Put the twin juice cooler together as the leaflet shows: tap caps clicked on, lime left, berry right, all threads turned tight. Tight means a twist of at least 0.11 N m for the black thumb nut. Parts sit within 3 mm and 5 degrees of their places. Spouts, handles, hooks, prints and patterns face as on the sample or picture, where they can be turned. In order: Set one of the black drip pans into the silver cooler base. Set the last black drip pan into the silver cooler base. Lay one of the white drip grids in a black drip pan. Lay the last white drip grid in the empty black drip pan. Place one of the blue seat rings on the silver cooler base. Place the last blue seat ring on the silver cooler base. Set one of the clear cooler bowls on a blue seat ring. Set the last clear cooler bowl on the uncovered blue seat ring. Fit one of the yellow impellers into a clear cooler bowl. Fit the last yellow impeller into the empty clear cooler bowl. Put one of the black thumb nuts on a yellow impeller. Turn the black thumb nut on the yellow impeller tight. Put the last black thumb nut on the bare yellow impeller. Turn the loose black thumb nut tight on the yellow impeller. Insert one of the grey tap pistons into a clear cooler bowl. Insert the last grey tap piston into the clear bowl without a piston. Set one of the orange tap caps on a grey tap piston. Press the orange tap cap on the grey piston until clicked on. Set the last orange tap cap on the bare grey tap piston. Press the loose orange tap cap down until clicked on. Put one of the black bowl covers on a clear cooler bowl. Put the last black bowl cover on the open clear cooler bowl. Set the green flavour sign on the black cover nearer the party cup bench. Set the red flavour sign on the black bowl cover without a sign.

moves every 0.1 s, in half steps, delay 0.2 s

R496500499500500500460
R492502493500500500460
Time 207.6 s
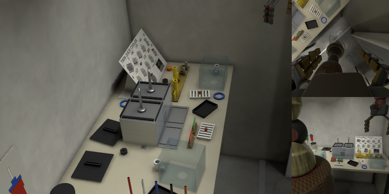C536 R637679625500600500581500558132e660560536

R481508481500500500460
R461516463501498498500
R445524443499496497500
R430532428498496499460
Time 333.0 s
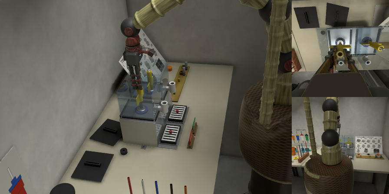C536 R468720571500600500526500597022e561602556

R503524499
R503506499
R504498499
hold
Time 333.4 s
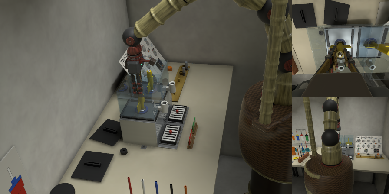C536 R468731571500600500526500597022e557605557

hold
R503498499500500500510
R503498499500500500509
hold
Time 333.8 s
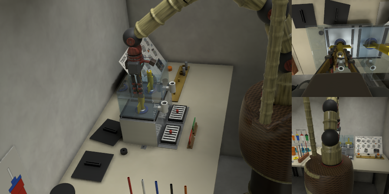C536 R469731571500600500526500597022e557605557

hold
hold
R504494501
hold
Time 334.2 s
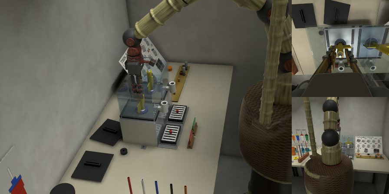C536 R468731571500600500526500597032e557606557

hold
hold
R503480499
R503462499
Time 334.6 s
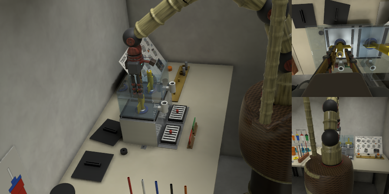C536 R469731571500600500526500597031e557605557

R504440499
R504426499
R505432504
R505448510500498500530
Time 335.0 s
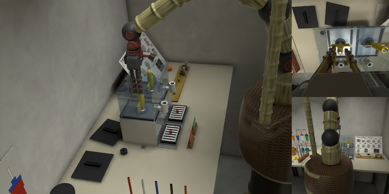C536 R468722571500600500526500597031e560603556

R508460528500496500500
R515466547500494500500
R523472572500492500500
R530476593500488500500
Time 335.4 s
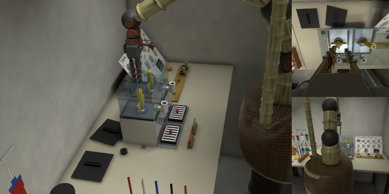C536 R469712574499600500524500597031e564599557

R531484608500486500500
R531492615502486501500
R531498615503486499500
R534498613503486499500
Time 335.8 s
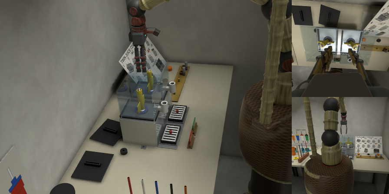C536 R475708596499600499515501599061e568597564

R534498613502484501500
R534498613502484501500
R532498606502486501500
R530504599503488499500
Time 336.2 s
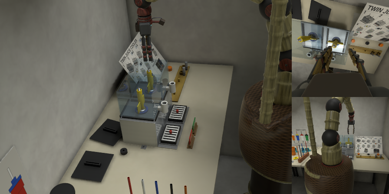C536 R481708619499600500505501600061e569599575

R526520586503490499500
R523540574502492501500
R520562565502492501500
R518578556502492501500
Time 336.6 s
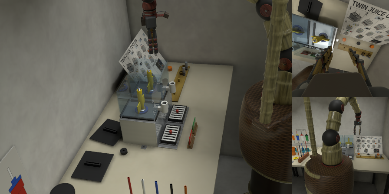C536 R487712643500600500494500600061e569603585

R517590553502492501500
R518596556502494501500
R520602557502494501500
R519602558502492501500
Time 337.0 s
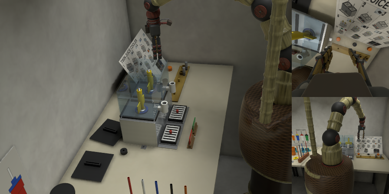C536 R490730656500600500488500599061e565612595

R517600558502492501500
R517600558501494503500
R518600556501494503500
R518598556502492501500
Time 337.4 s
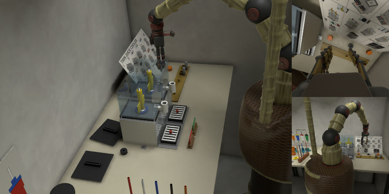C536 R494753669501600500482501598061e561627607

R517590552502492501500
R515580547503494503500
R510558535503496503500
R508538521502498501500
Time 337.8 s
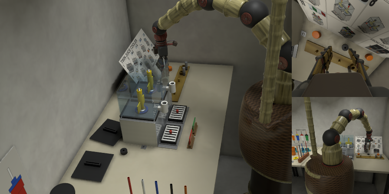C536 R497774682501600499477501597061e558644617

R505520510
R503510503
hold
R502498501
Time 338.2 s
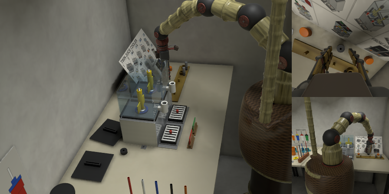C536 R499783686500600500476500597061e558653622

hold
hold
hold
hold
hold
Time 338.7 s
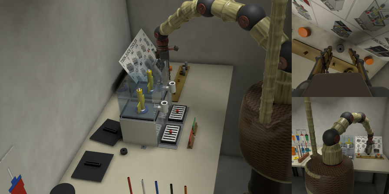C536 R498783687500600500476500597061e558654622

R503512499500498500488
R503528499
R503534499
R502526501
R503512499
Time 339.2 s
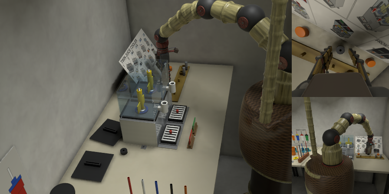C536 R498788686500600500475500597061e557656623

hold
R503494499501500503500
R504496499502500501479
R504496499
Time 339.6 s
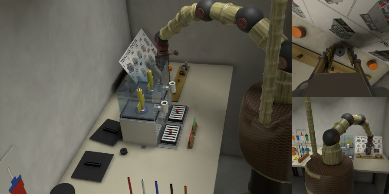C536 R498790687500600500475500597049e557659623

hold
hold
hold
hold
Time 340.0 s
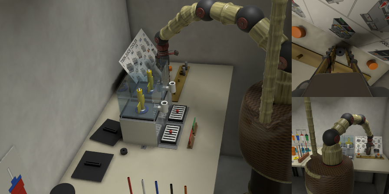C536 R498790687500600501475499597033e557659623

R503496499499500502493
R503496499499500502504
hold
hold
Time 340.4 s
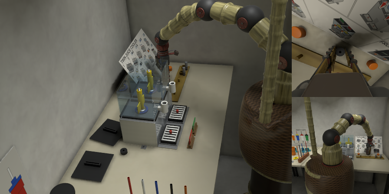C536 R498790687500600501475499597033e557659623

hold
hold
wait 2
R503480497
R502458494500496500500
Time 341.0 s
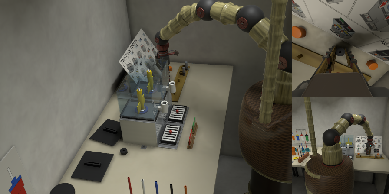C536 R498790687499600501475499597032e557659623

R498430485500486500500
R494410471500476500500
R492396453500464500500
R489390442499454497500
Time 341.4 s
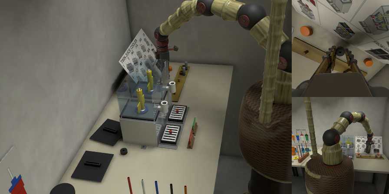C536 R498780684499600501468499595032e558652621

R487388433499446497500
R484390430498442499500
R485392428498440499500
R485392428499440497500
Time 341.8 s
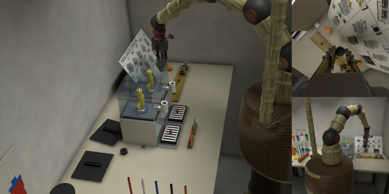C536 R494757671499600502436498577032e560633611

R485392428499440497500
R484392430496440499500
R485392428496440499500
R487394429498440499500
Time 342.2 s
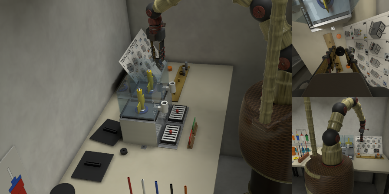C536 R490734656499600501409499542032e563617598

R486400431498440499500
R485414428498440499500
R483442421498434499500
R479470412498426499500
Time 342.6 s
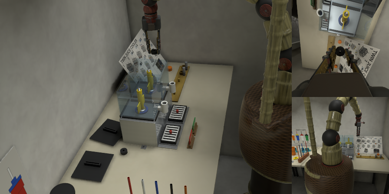C536 R487715642499600501400499503032e568605586

R479498405498422499500
R479514407498424499500
R485520426498440499500
R492518451499458502500
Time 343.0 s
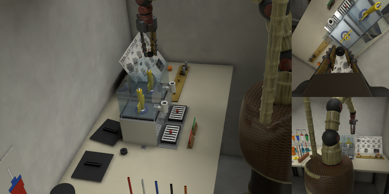C536 R482709621500600500417500445032e569600577

R498510472499474502500
R502502486497488501500
R502498494497496501500
R503498499500498500500
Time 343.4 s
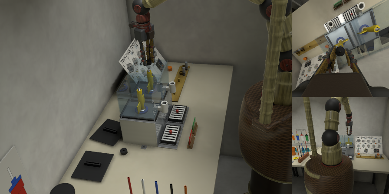C536 R479713612500600500435501424032e568600572

R503496499
hold
hold
hold
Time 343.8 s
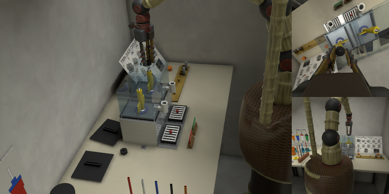C536 R479713611500600500437500422032e567600572

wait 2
R503508499
R503518499
R504522499
R504518499
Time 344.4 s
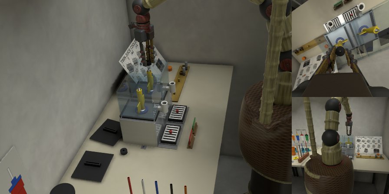C536 R479714611500600500437500422032e567600572

R504514499
R504508499
R504502499
hold
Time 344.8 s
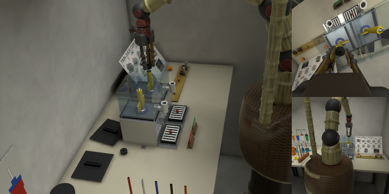C536 R479719611500600500437500422032e566602573

hold
hold
R504500499
R504504499
